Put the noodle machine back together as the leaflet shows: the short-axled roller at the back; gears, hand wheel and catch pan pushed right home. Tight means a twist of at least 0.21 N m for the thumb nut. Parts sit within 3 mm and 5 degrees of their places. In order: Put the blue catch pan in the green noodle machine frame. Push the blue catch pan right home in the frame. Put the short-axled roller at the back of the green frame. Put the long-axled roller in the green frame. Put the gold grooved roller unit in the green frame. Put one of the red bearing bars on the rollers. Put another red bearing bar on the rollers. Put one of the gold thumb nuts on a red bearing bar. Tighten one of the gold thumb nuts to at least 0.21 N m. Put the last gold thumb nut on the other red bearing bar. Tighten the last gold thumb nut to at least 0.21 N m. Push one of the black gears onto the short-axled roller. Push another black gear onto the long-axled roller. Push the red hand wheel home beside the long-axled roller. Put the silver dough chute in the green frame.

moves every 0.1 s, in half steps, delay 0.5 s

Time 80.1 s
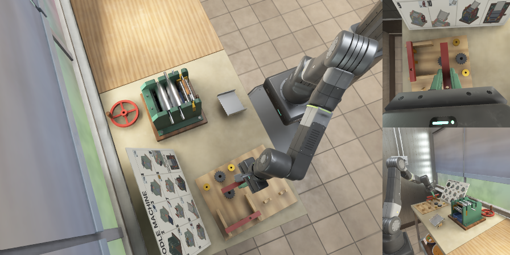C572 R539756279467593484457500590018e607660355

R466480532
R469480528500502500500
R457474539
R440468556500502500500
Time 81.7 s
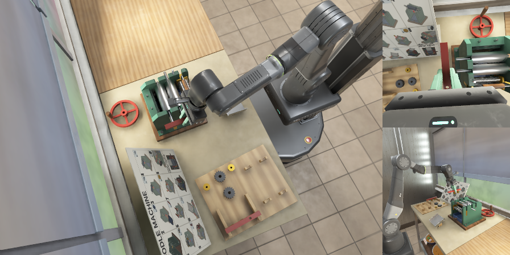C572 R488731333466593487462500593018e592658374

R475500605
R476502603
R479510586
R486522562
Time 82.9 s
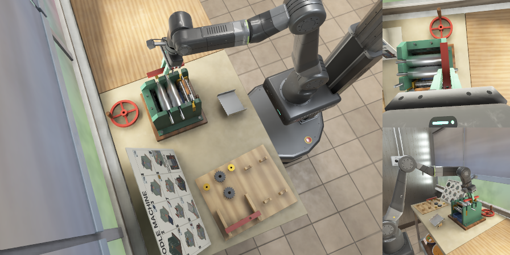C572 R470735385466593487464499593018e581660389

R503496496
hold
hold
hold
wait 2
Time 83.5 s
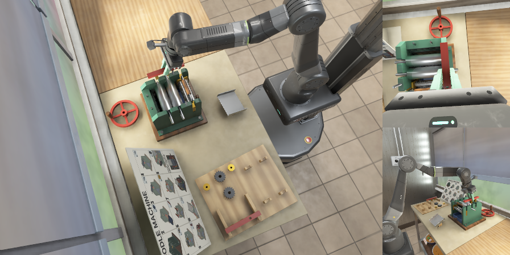C572 R470735385466593487464499593018e580660388

hold
R502498499
R497502499
R497506499497500499500
R497506499
R500506500
R502506499
R504508500
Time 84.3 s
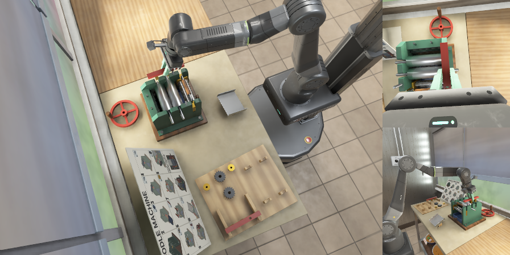C572 R469735384466593487464499593018e580660388

R504508500
R502508499
R502508499
R502508499
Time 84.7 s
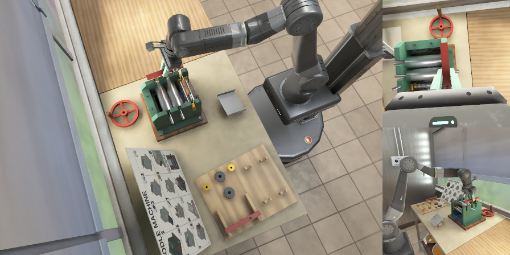C572 R468737384466593486464501593018e579661388

R504508500
R504508500
R502506499
R502506499
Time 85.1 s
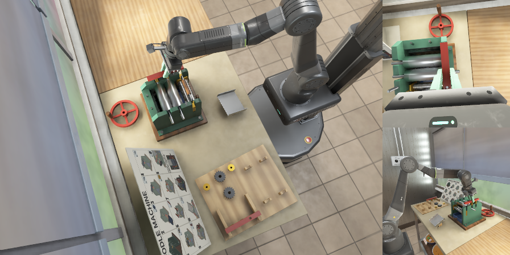C572 R469740384466593486464501593018e578661388

R503508501
R503508501
R503508501
R502508499
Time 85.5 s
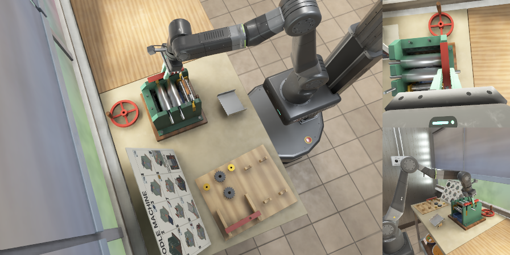C572 R469742384466593486464501593018e578661388

R502508499
R502510499
R502498499
hold
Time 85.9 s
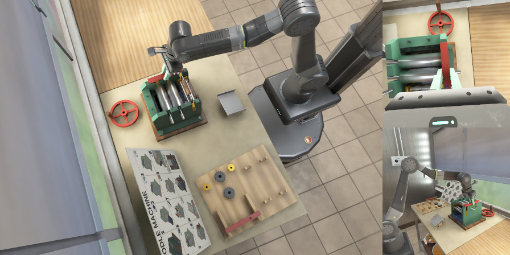C572 R469745384466593486464501593018e577662388

hold
hold
hold
hold
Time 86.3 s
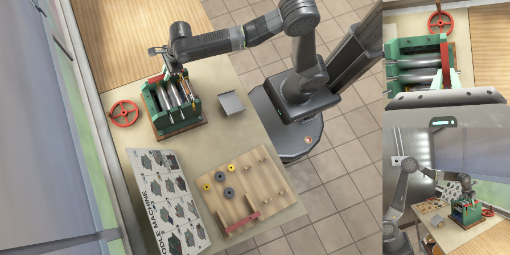C572 R469745384466593486464501593018e577662388

R502500499501500502510
R502500499501500502509
R502500499500500500500
hold
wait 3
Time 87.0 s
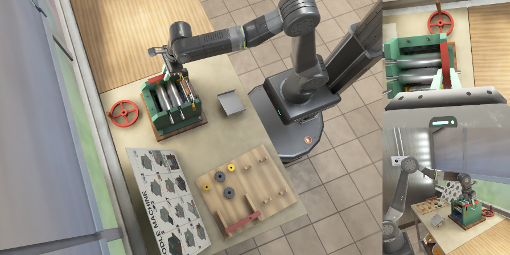C572 R469745384466593486464500593018e577662388

hold
R512464503
R520430499500500500511
R512418474500498500500
R495430443
R492448415502498499500
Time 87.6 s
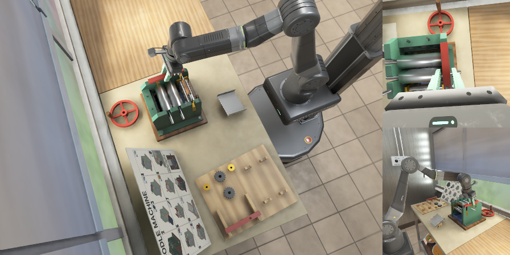C572 R469745384466593486464500593027e577662388

R503466401500496500500
R522488394
R536506396500498500500
R546516398501498502500
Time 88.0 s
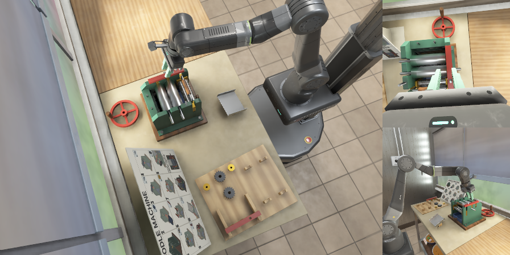C572 R471734382466593486463500593027e582660388

R550520400
R553522403498496501500
R552526406
R549526414
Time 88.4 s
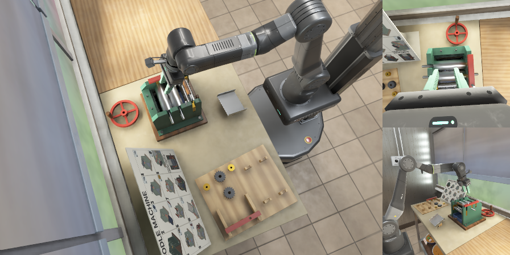C572 R472727359467593486461500592038e583660382

R545522427500498500500
R536516445
R528512457
R531516454
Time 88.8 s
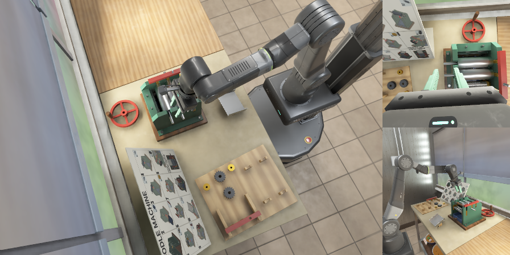C572 R483732338466593485459500591038e589659376

R538520441499498498500
R548524426
R556528413498498501500
R560532409
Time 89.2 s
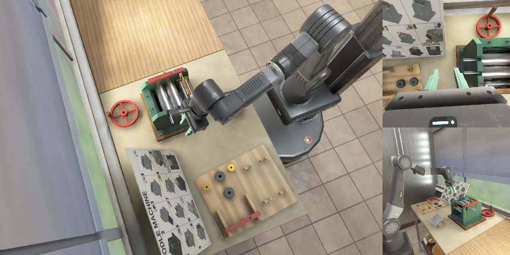C572 R491736324466593486459499591038e592658371

R559532411500498500500
R562530412500498500500
R562530412
R562530412498498501500
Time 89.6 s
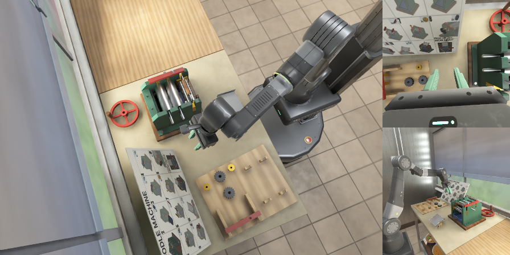C572 R500741309467593485458500591038e594659366

R565530413497496499500
R567530414
R568528416
R572528419500498500500
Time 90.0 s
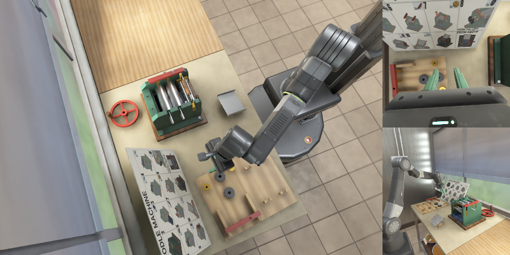C572 R512748292467593485457499590038e596661358

R574528424
R577526425
R576526428
R563532438
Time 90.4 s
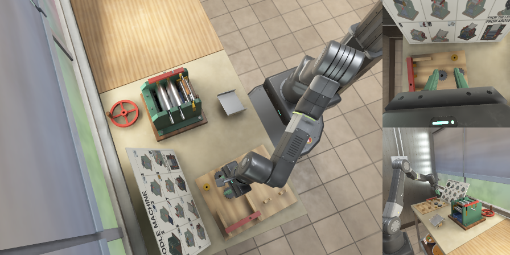C572 R526755273467593484456500590038e599665348

R544538452
R517534472
R501526488
R496512500
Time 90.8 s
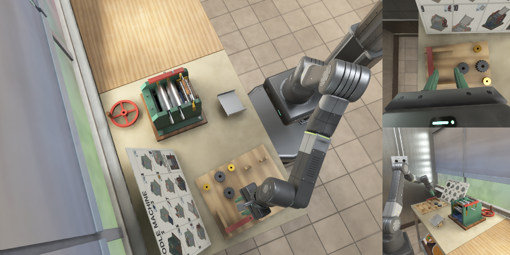C572 R544762253467593484455499589038e604669337

hold
hold
hold
hold
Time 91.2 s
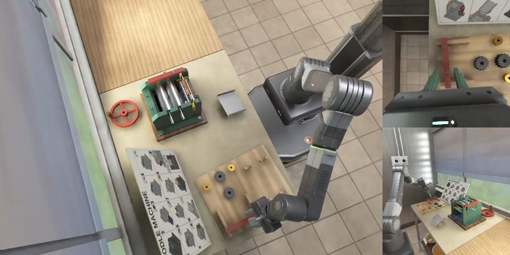C572 R551769244467593484455499589038e607675329

R500498504
hold
hold
hold
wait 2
